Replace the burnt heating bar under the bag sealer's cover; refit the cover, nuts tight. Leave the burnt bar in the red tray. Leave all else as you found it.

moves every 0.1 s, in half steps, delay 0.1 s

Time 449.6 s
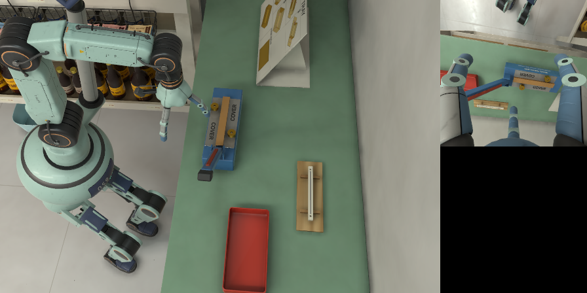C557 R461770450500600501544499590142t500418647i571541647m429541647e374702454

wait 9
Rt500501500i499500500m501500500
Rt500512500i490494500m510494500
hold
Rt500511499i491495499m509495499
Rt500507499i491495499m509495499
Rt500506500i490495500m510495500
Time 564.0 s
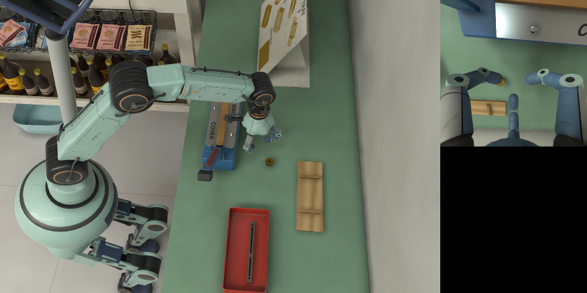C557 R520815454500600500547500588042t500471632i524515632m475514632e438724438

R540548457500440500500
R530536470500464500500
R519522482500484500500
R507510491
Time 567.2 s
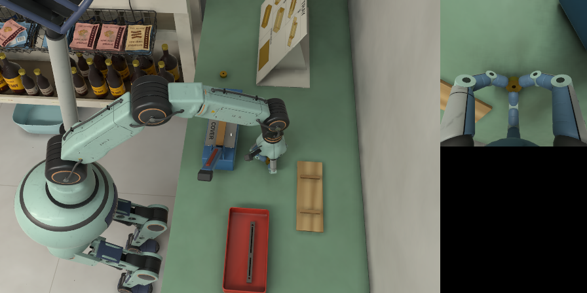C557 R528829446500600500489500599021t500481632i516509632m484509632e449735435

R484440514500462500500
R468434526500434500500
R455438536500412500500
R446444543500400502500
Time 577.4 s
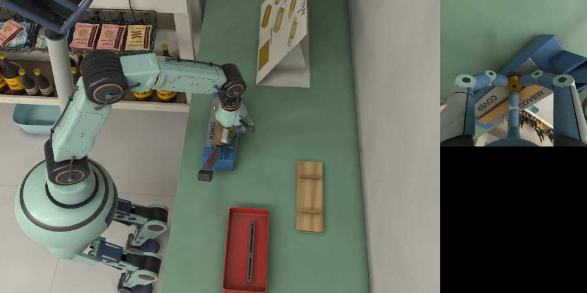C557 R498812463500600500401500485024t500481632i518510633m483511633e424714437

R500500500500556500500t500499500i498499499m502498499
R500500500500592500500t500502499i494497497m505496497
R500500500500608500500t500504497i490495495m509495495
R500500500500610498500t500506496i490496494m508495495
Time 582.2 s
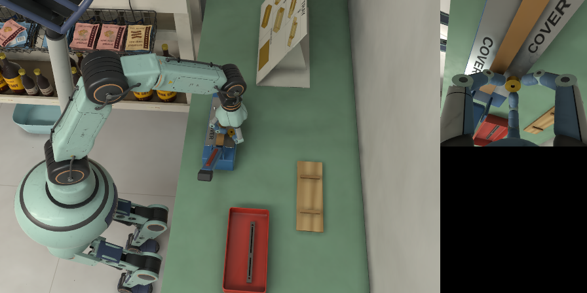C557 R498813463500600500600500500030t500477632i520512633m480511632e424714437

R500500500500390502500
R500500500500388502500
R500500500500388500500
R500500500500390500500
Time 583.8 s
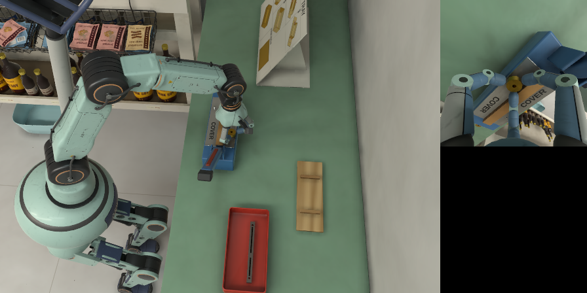C557 R498812463500600500401500487030t500477632i521512633m480511632e424714437

hold
hold
R500500500500502500500t500505500i496498500m504498500
R500500500500504500500
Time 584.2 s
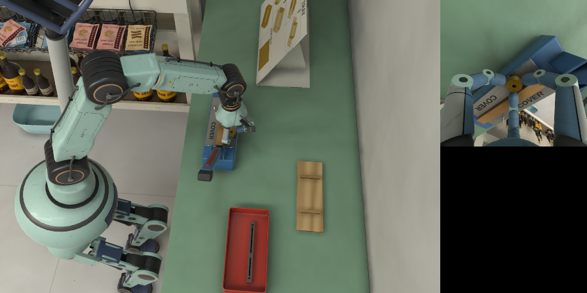C557 R498812463500600500402500482030t500477632i520512633m480511632e424714437

R500500500500512500500t500505500i496498500
R500500500500524500500t500504500i496497500m499500500
R500500500500558500500t500499499i498499499m502499499
R500502500500592500500t500501498i495497497m505497497
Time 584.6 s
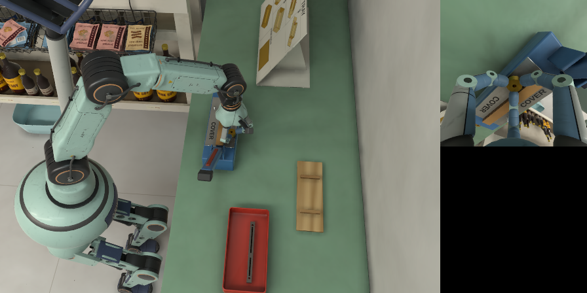C557 R498812463500600500400500497023t500482633i517510633m482510633e424714437

R500502500500608500500t500503497i493497495m507496496
R500500502500612498500t500505497i492497495m507496496
R500500502500612498500i491497495m507496496
R500500500500610500500m507496496
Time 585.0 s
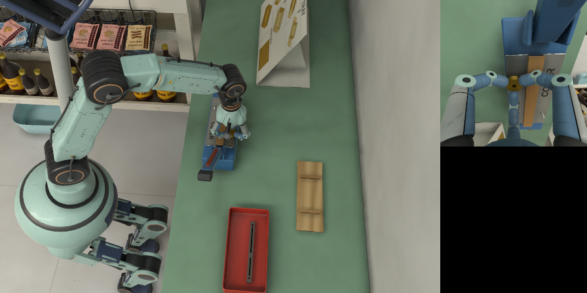C557 R498813463500600500428500570021t500482631i517508632m484509632e424714437

R500500500500612500500
R500500502500612498500
R500500502500614498500m506495496
R502500502500610500500
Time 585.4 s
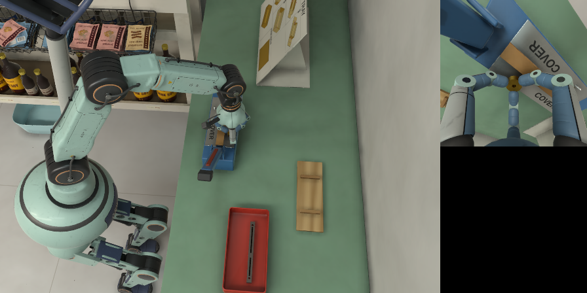C557 R498813463500600500504500600021t500482632i517508632m484509632e424714437

R502500502500612500500
R502500502500614500500
R502500502500614500500
R502500500500610498500
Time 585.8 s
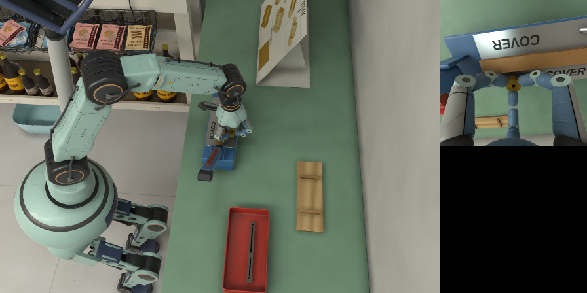C557 R498813463500600500577500564021t500481632i517508632m484508632e424714437

R502500500500612498500
R502500500500612500500
R502500500500614500500
R502500502500610498500
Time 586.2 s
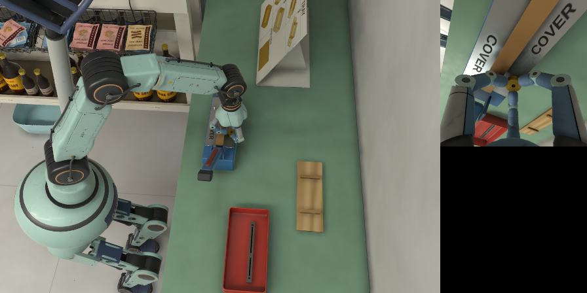C557 R498813463499600500599501485021t500481632i516508632m484508632e424714437

R502500502500610498500
R502502500500614498500
R502502500500612500500
R502500500500612500500
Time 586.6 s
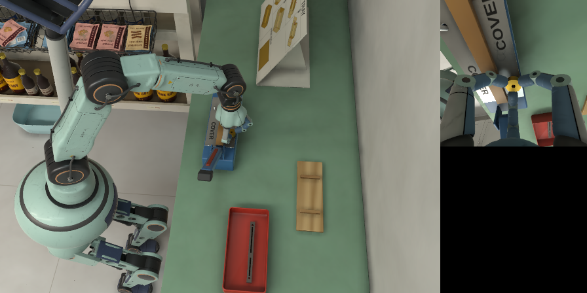C557 R498813463500600500556500417021t500481632i516508632m483508632e424714437

R502502500500612500500
R500502500498612498500
R500502500498612498500
R500502500500612498500
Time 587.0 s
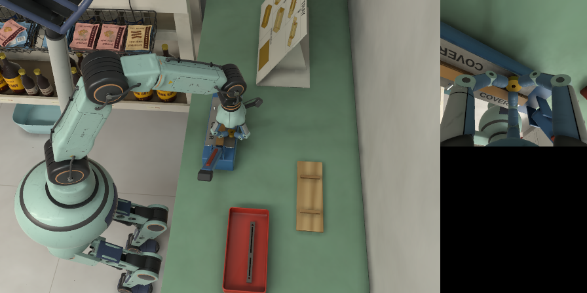C557 R498813463500600500476500403021t500481631i516508632m483509632e424714437

R500502500500614498500
R500502500500604500500
R500502500500564500500
hold
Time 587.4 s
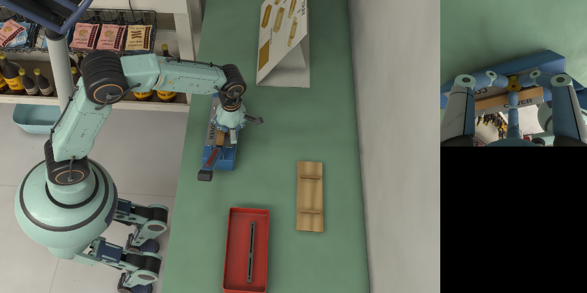C557 R498813463500600500415500448021t500482631i516508632m483509632e424714437

hold
R502500500500500500500
hold
R500502500500498500500t500504498i493498496m506496496
R500502500500490500500t500501500i498499499m502499499
R500500500500476500500t500499500i501500500m499500500
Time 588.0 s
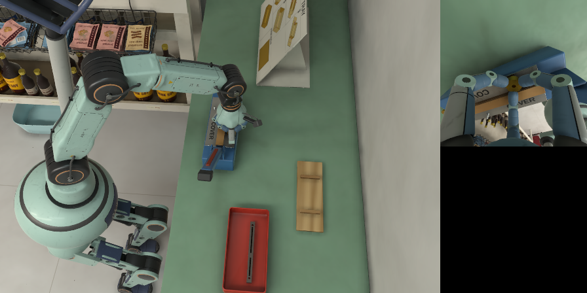C557 R498813463500600500413500451021t500482631i516508632m483509632e424714437

R500500500500440500500t500496500i503501500m497502500
R500500500500406500500i503501500
R500500500500392502500
R500500500500390502500
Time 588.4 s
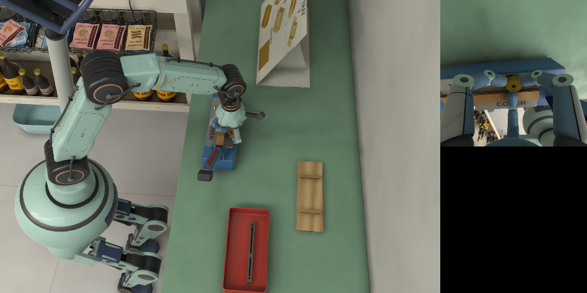C557 R498813463500600500441500419027t500478632i518510632m481510632e424714437

R500500500500388500500i501501500
R500500500500388500500t500499501m500501501
R500500500500390502500i501502500
R502500500500388502500
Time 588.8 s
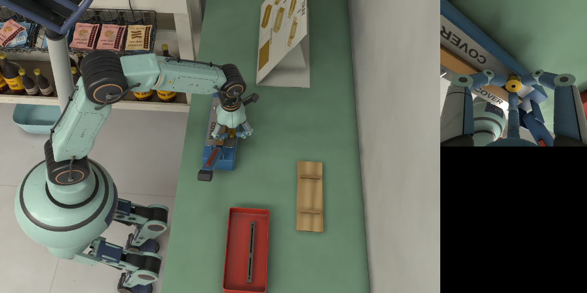C557 R498813463500600500519500402029t500477632i520510632m480511632e424714437

R500500500500388502500
R500500500500388502500
R500500500502388502500
R500500500502388502500
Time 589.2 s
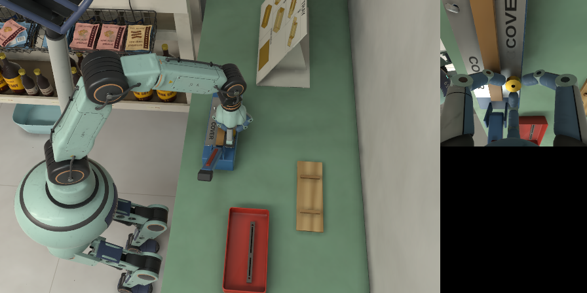C557 R498813463500600499586500449030t500477632i520512632m480511633e424714437

R500500500500390500500
R500500500500388500500
R500500500500390502500
R500500500500390502500
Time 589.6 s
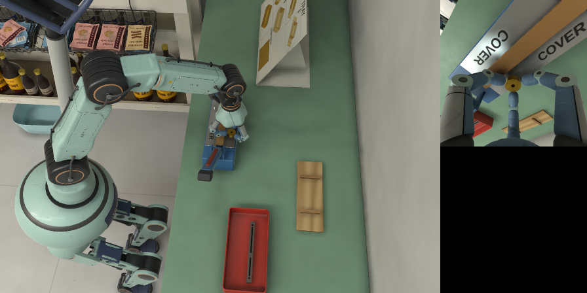C557 R498813463500600500595500530030t500477632i520512632m480511633e424714437

R500500500500386502500
R500500500500388500500
R500500500500388500500
R500498500500390502500
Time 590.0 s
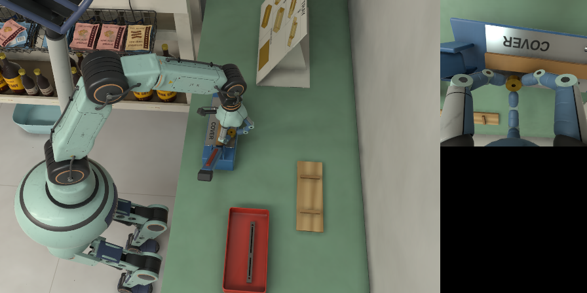C557 R498813463500600500542500591030t500477632i520512632m480511633e424714437

R500500500500390502500
R500500500500388502500
R500500500500388500500
R500500502500390500500
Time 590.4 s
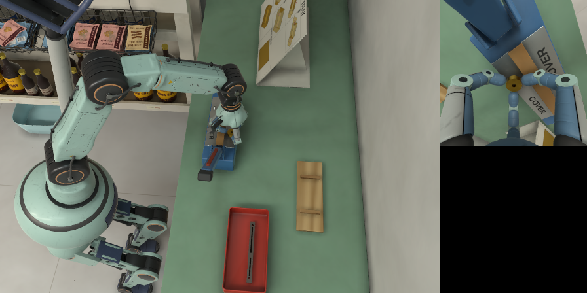C557 R498813463500600500460500592030t500477632i520512632m480511633e424714437

R500500500500390502500
R500500500500390502500
R500500500500388500500
R500500500500394500500
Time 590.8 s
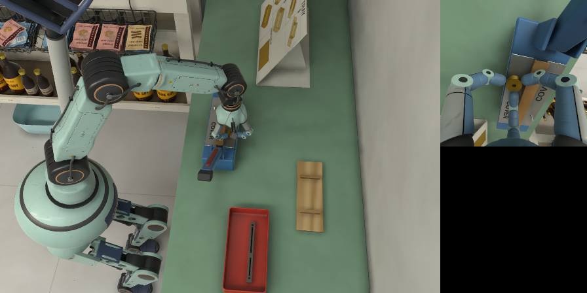C557 R498813463500600500406500533030t500477632i520512632m480511633e424714437

R500500500500434502500
hold
hold
hold
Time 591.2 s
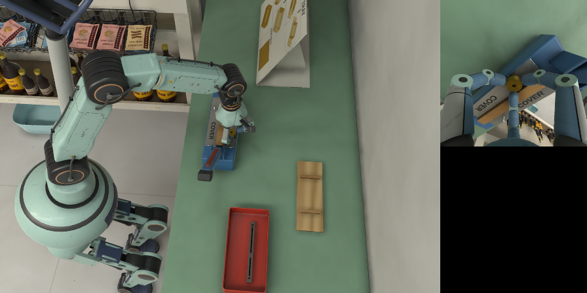C557 R498813463500600500401499483030t500477632i520512632m480511633e424714437

R500498500t500505500i496498500m505497500
R500498500500502500500
R500500500500508498500t500505500i496498500
R500500500500522498500t500504500i498499500m500500499
R500500500500556500500t500501500i501500500m500500499
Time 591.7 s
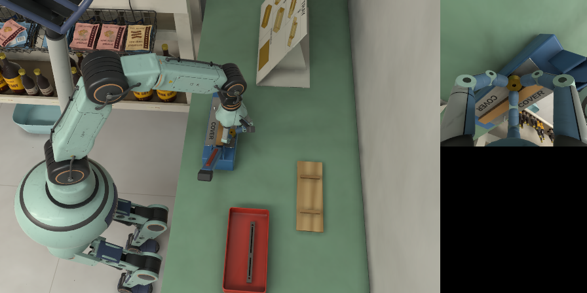C557 R498812463500600500401500486023t500481632i518510633m483510633e424714437

R500502500500592500500t500500499i497498498m505497497
R500502498500608500500t500502497i493496496m508495496
R500500498500610498500t500505496i490495494m510494494
R500500500500612498500i491496495m509495495
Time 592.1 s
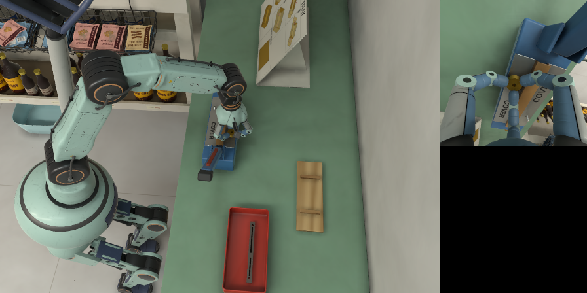C557 R498812463500600500410500543021t500482632i517509632m485509632e424714437

R500500500500614498500
R500500500500612500500
R500500500500612500500
R500502500500612500500
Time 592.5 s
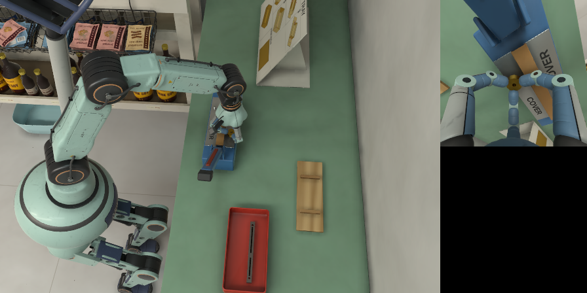C557 R498812463500600500472500596021t500482632i517509632m485509632e424714437

R500502500500612498500
R500502502500612498500
R500502502500612500500
R500502502500614500500
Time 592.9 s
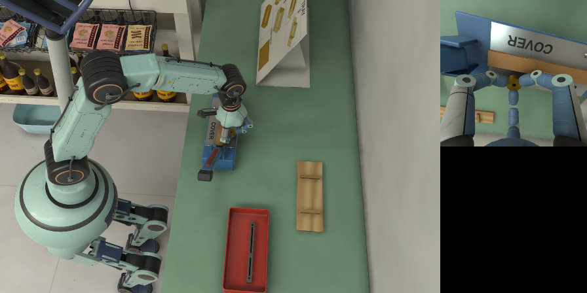C557 R498812462500600500552500585021t500481632i517509632m485508632e424714437

R500502502500610498500
R500502502500610498500
R502502502500610500500
R502502502500614500500
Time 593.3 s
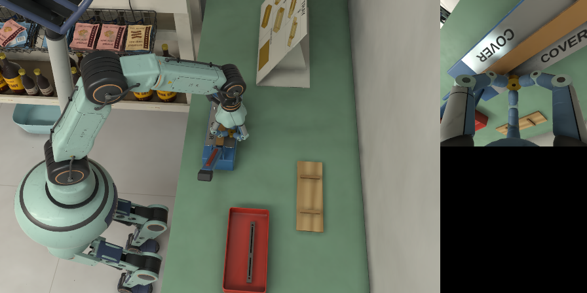C557 R498812462500600500598500519020t500481632i517509632m485508632e424714437

R502502502500614498500
R502502502500612498500
R502502502500610498500
R502502502500612498500
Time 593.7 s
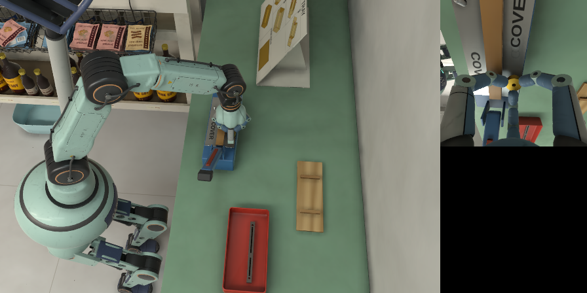C557 R498812462500600500585500447020t500481632i517509632m484508632e424714437

R504502503500612500500
R504502501500612500500
R504502501500612498500m509495494
R504502501498612498500
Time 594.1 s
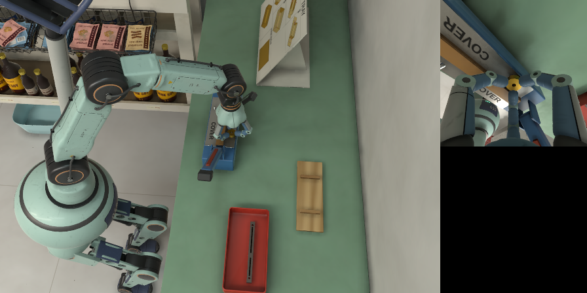C557 R498813463499600500508500400020t500481632i516509632m484508632e424714437

R504502501498612498500
R502502500500612498500
R502502498500604498500
R502502498500564500500
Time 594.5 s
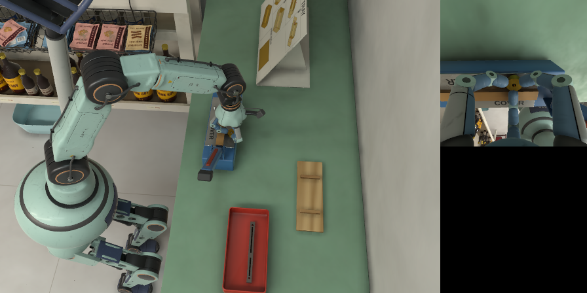C557 R498813463500600500431500428021t500482632i516509632m484508632e424714437

R502502498500524500500
hold
hold
R502502498500496500500t500504498i494497497m508496495
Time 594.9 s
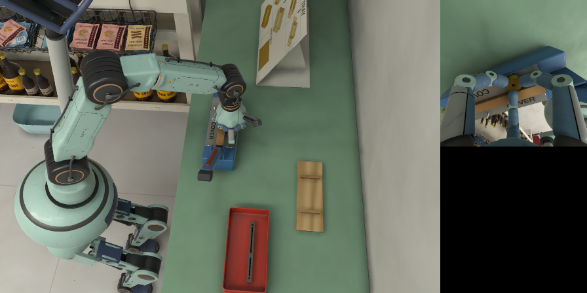C557 R498813463500600500413500451021t500482632i516509632m484508632e424714437

R502502498500488500500t500501499i498499499m503498498
R502502498500452500500t500499500i501500500m499501500
R502500500500414500500t500496500i503501500m498502500
R502500500500398502500t500496500i504502500m497503500
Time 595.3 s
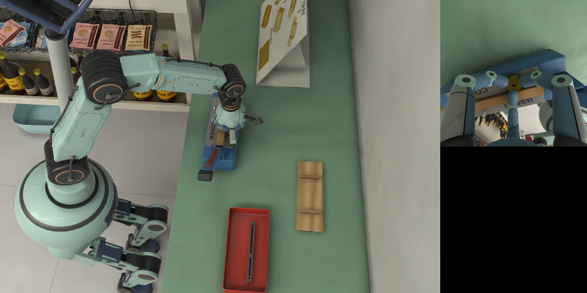C557 R498813463500600500421500438021t500481631i516510632m483508632e424714437

R500500500500394502500m498502500
R500502498500398500500i501501500
R500500500500398500500m499501500
R500500500500396502500t500499501
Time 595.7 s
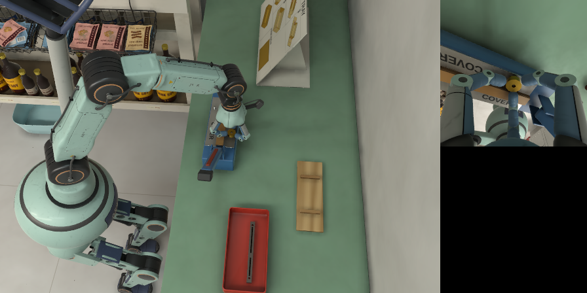C557 R498813463500600500487500401029t500478631i520511632m481510632e424714437

R500500500500396502500i501500500
R500500500500398500500
R500500500502396500500
R500500500500396502500
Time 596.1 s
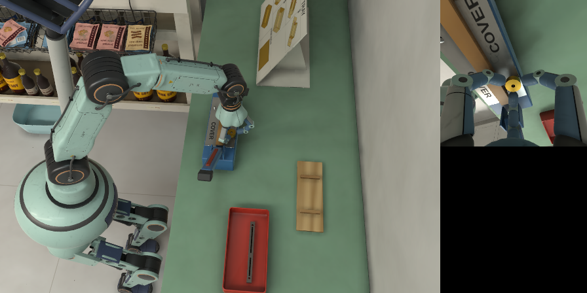C557 R498813463500600500560500420030t500477632i520511632m480511632e424714437

R500500500500396502500
R500500500500396502500
R500498500500396500500
R500500500500398500500
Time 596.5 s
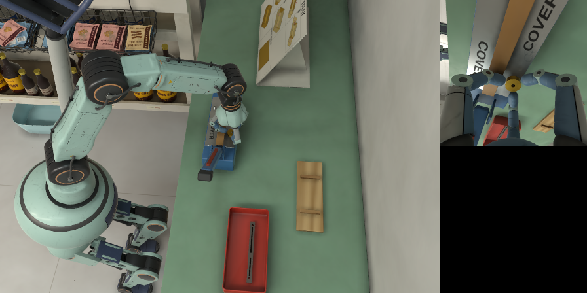C557 R498813463500600500599500486031t500477632i521511632m480511632e424714437

R500500500500398502500
R500500500500396502500
R500500500500396502500
R500500500500398502500
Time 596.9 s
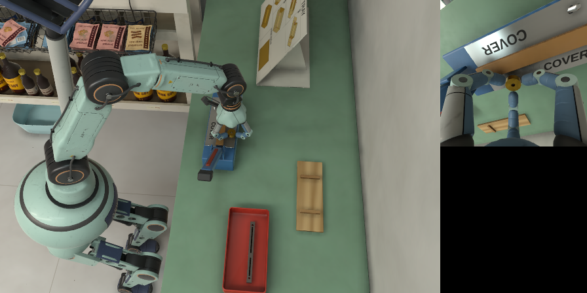C557 R498813463500600500580500559031t500477632i521511632m480511632e424714437

R500500500500396502500
R500500500500394500500
R500500500500396500500
R500500500500396502500
